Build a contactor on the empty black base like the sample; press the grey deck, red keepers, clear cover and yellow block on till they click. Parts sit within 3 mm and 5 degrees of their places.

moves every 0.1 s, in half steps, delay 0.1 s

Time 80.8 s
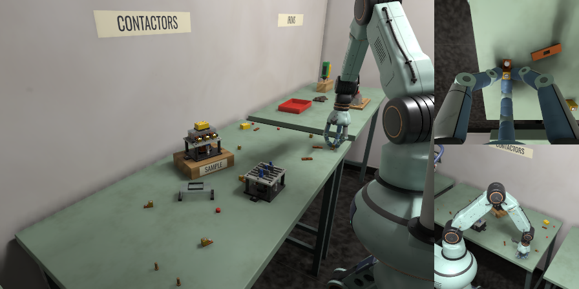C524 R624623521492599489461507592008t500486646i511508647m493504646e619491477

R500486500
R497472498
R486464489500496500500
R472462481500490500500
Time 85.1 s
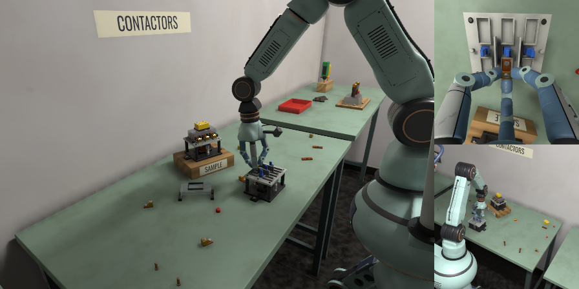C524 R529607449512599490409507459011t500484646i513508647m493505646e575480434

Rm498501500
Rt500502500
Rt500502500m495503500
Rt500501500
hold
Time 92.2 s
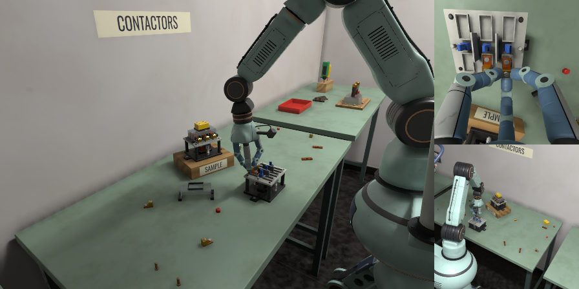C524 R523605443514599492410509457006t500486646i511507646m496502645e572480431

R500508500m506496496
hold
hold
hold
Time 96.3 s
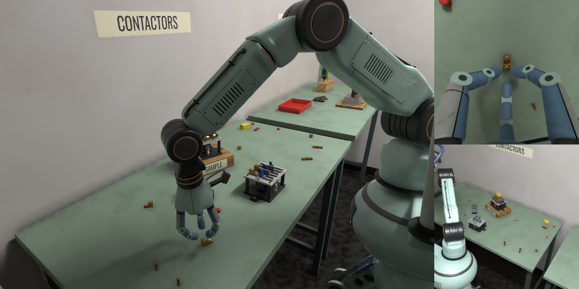C524 R488616382512599508506507400022t500481646i516510646m484509646e547502398

R502518501500506500500
R502524501
R500524500
R500522500
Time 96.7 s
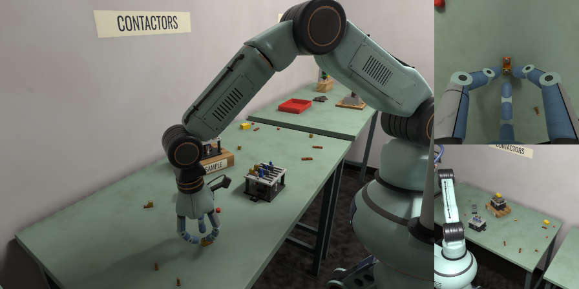C524 R488620382512599508503507400022t500481646i516510646m484509646e546504398

R500518500
R500512500
hold
hold
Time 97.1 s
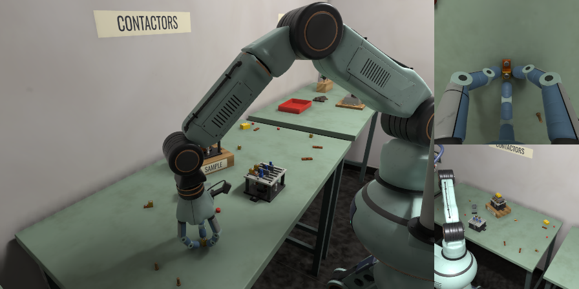C524 R488623382512599508503507400022t500481646i516510646m484509646e545506398

Rt500504500i496498500m504498500
hold
Rt500504500i496498500m504498500
Rt500504500i496497500m504497500
Rt500499500i501500500m504497500
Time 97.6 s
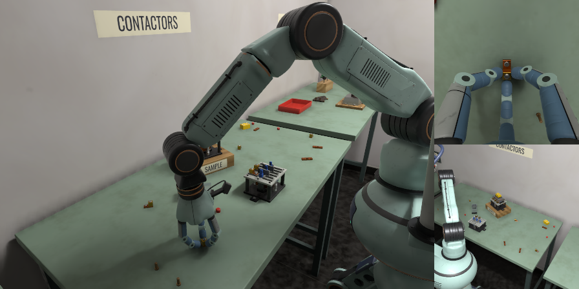C524 R488623382512599508503507400015t500485647i513508647m487508647e545506398

Rt500499500m504497500
Rm505498500
Rm505498500
Rm505497500
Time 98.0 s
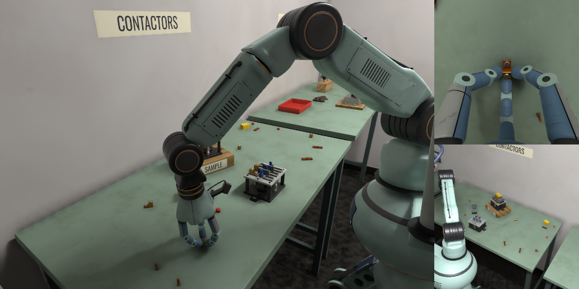C524 R488623382512599508503507400013t500484647i514509647m491505647e545506398

Rt500503498i496497498m503498497
Rt500507497i492495496m506496495
Rt500505498i494496497m503498497
Rt500505498i494496497m503498498
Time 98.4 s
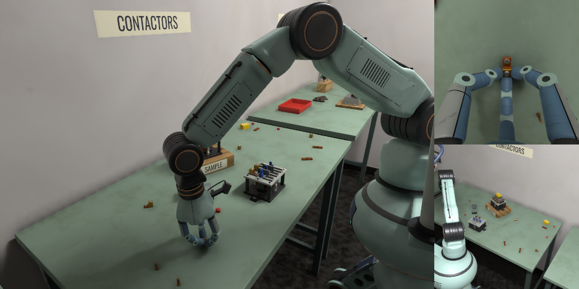C524 R488623382512599508503507400007t500486646i513508646m496502645e545506398

Rt500505498i493495497m504498497
Rt500506498i492495496m505497497
Rt500506497
hold
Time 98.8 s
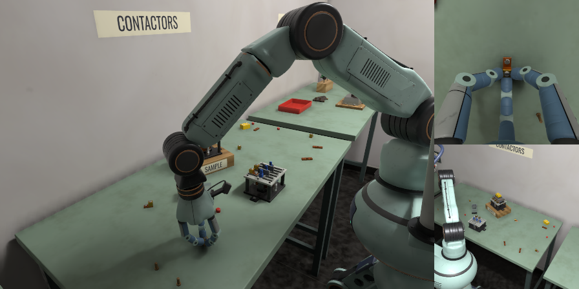C524 R488623382512599508503507400006t500486646i512508646m496502645e545506398

R500498500t500506497i492494496m506497497
R500486500m506497496
R502472501i492493495
R505460506t500507497
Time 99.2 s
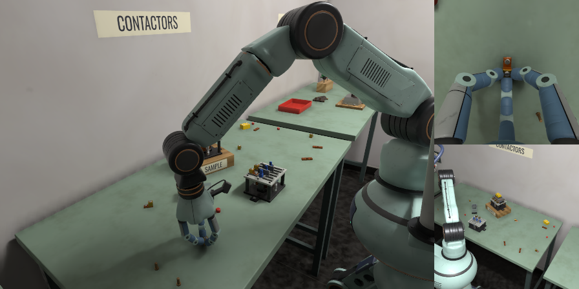C524 R488622382512599508503507400006t500487646i512508646m496502645e545505398

R511454516500504500500
R523452535500514500500i491493495
R535452557500522500500m506497496
R546458578500532500500t500508496i491493494
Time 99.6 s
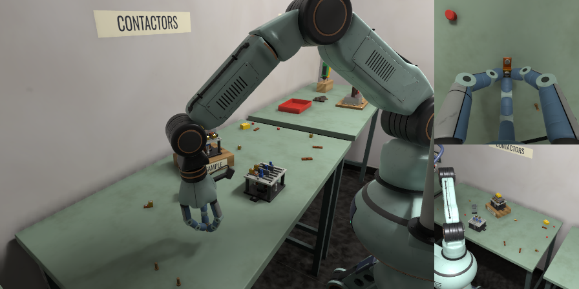C524 R491613386512599507499507400006t500487646i512508646m496502645e550498401

R555464593501542498500i490492494m507496496
R559470598501546498500
R559474601500550500500
R561474602500552500500t500509496
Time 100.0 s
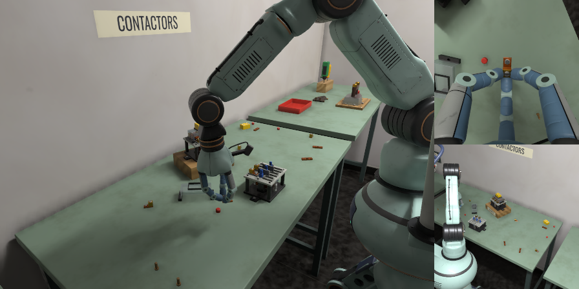C524 R502604405513599503470507405005t500487646i512508646m496502645e560487412

R561474602501554498500
R561474602501554498500
R562474600501552498500
R562474600501550498500
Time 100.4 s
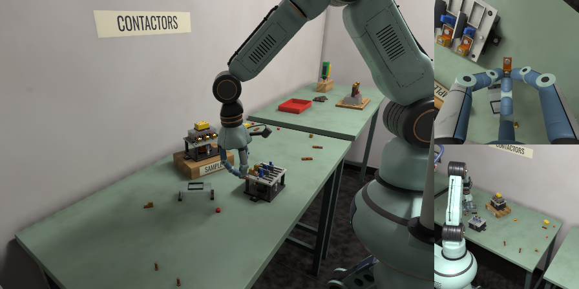C524 R515599427513599498435507424005t500487646i512508646m496502645e572479423

R560478599501546498500
R555492593501538498500
R546508578501528498500
R533524553502518497500
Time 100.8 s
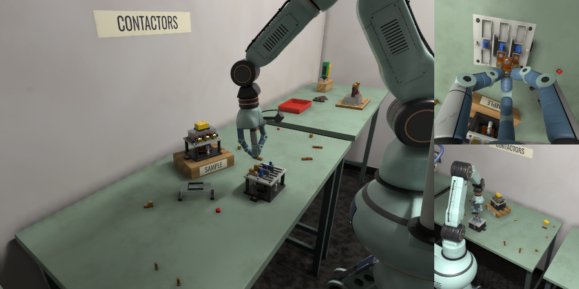C524 R529595448512599493413507451005t500487646i512508646m496502645e582474430

R517536528501510498500
R506536512i490491493m506497496
R502528504
R500516500
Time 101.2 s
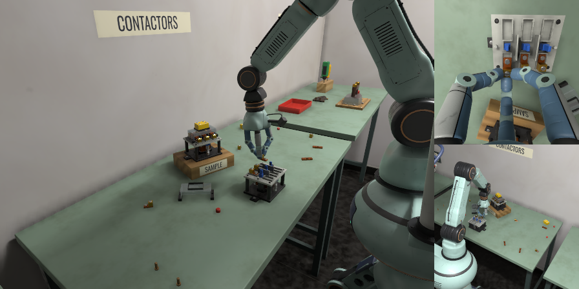C524 R533601456512599492409508459005t500487646i512508646m496502645e580476434

hold
hold
R500500500
R500502500
R500508500498498496500
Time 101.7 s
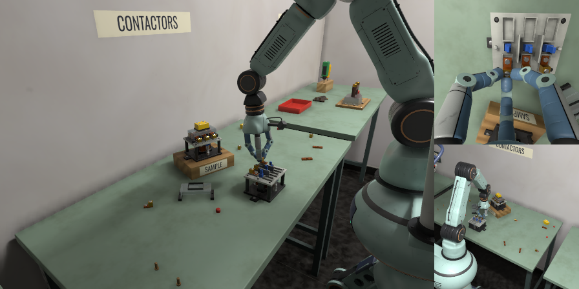C524 R533603456512599493409508459005t500487646i512508646m496502645e579477435

R498514499496496495500t499509495m506498497
R497514500
R499510502498498499500
R500508500
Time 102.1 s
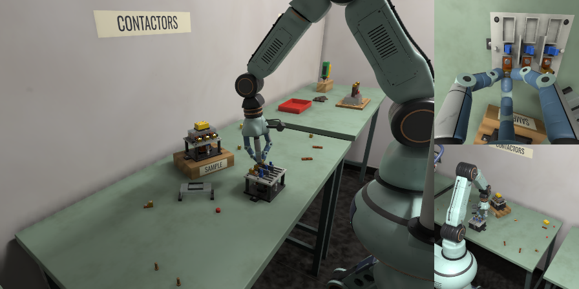C524 R533606456514599491410509457005t500487646i512508646m496503645e577479436

R500508500
hold
hold
Rt499507497i492493495m504498498
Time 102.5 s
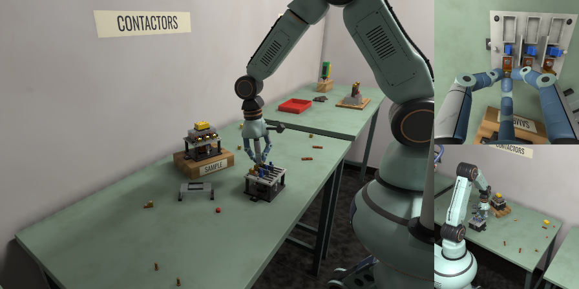C524 R533607456515598491410509457005t500487645i512508645m496502645e576480436

Rt500502499i497497498m501499499
Rt500499500i501500500m499501500
Rt500497500i502501500m498501500
Rm498501500
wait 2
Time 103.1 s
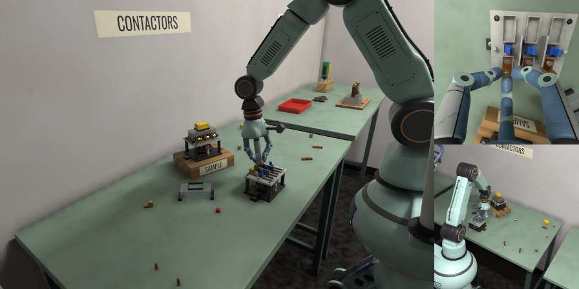C524 R533607456515599491410509457010t500484646i513508645m495503645e576480436

hold
R500488500i502501501
R500476503500502500500t500498500i504502501m498501500
R498470516500508503500t500499500
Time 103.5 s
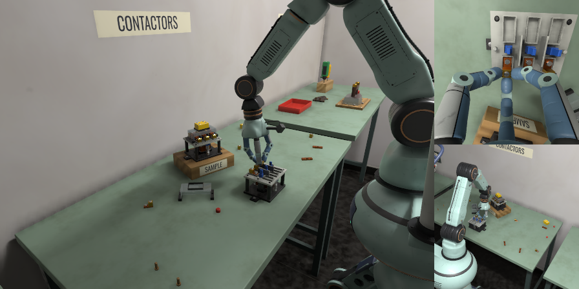C524 R533606456515598491410509457011t500484646i514509645m494504645e576479436

R496472532500520503500i501500500m492505501
R491480554500538503500t500499500i500499500m492505501
R488490571501554506500t500499501m493504502
R489500577504566508500m496502501
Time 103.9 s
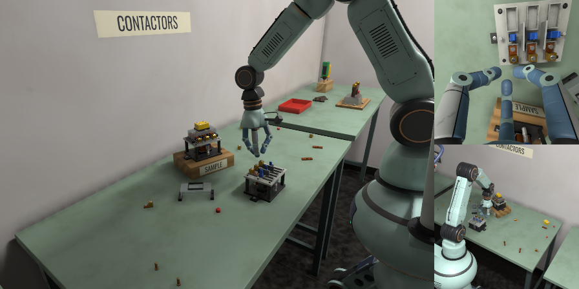C524 R532600463511599489404508471018t500482646i516510646m488507645e579478438

R491504574507570508500i500500501
R489506570507572508500
R489504567507572508500
R490504566508574506500
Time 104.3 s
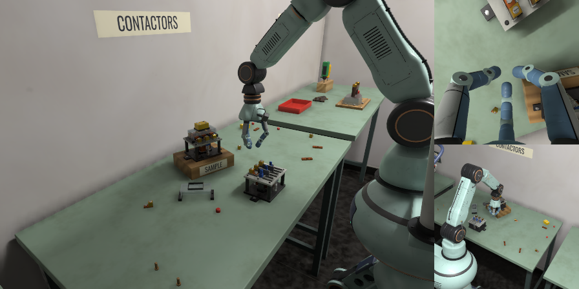C524 R529601479500599490403502522022t500481647i516509647m484509646e580481444

R490506563509574504500
R488506561509572504500
R488504561509570502500
R489504564509572502500
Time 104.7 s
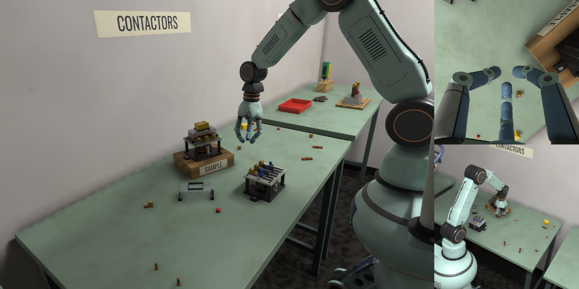C524 R527602493493600497429497570022t500481647i516509647m484509646e579483449

R489506564510572500500
R488508569510574497500
R485512572510572497500
R486522570510568497500
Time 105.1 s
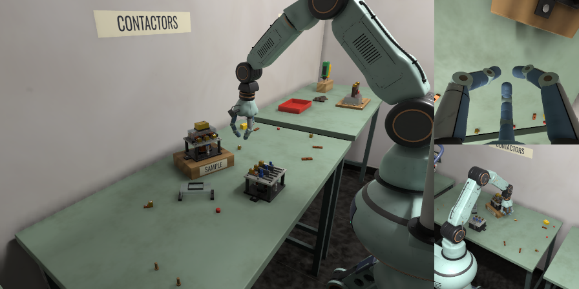C524 R524603508495600507476492597022t500481647i516509647m484509646e576488454

R487532566507562498500
R489540547504544498500
R494544528504524498500
R499538512503510500500
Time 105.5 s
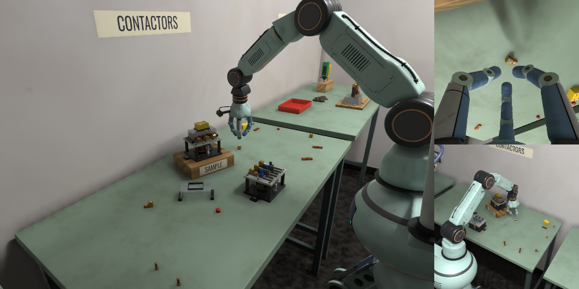C524 R522610521502599512519488597022t500481647i516509647m484509646e570498462

R499530502
R500516500
hold
hold
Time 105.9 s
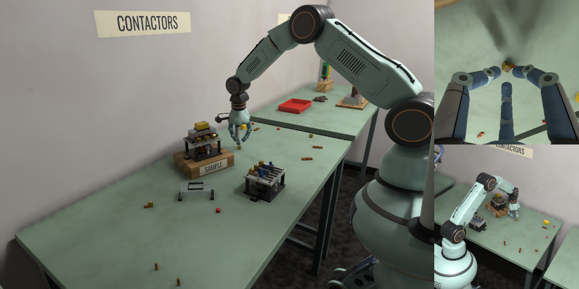C524 R522616523503599513523487596022t500481647i516509647m484509646e568502464

hold
R500506500
R500514500500502500500
R500520500
R500524500
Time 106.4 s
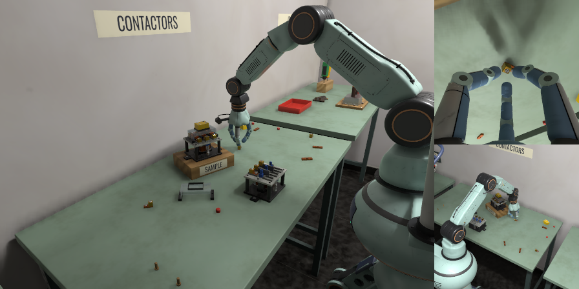C524 R522618523503599513524486596022t500481647i516509647m484509646e567503464

R500524500
R500520500
R498512499
hold
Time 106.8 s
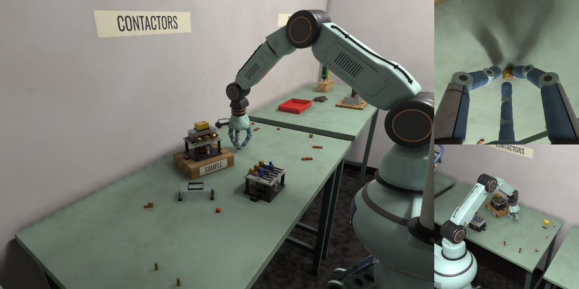C524 R522622523503599513524486596022t500481647i516509647m484509646e566506466

hold
Rt500505500i495497500m504498500
hold
Rt500505500i495497500m504498500
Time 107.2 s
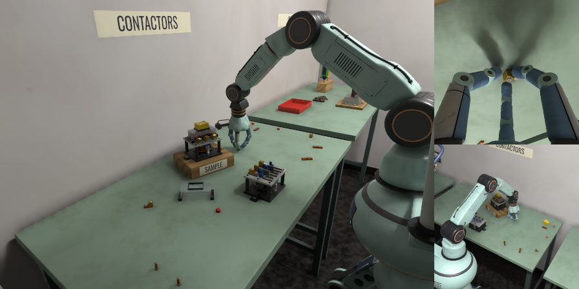C524 R521623523503599513524486596017t500484647i514508647m486509646e566506466

Rt500505500i499499499m500499500
Rt500505500m499500500
Rt500505500
Rt500502500i498500500m502500500
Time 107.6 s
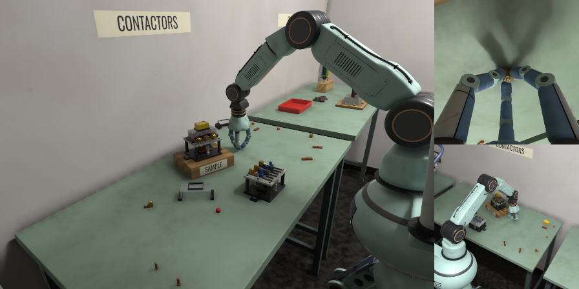C524 R521623523503599513524486596012t500490647i513507647m485508647e566506466

Rt500503498i494497497m507497497
Rt500506496i489494495m511494495
Rt500508495i487493493m513493493
hold
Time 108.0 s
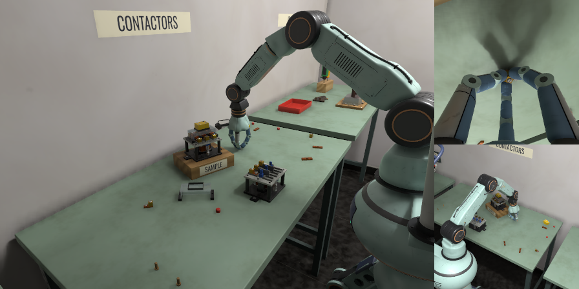C524 R521623523503599513524486596008t500493646i512506646m487507646e566506466

hold
R502486501
R502472497
R505462486500496500500
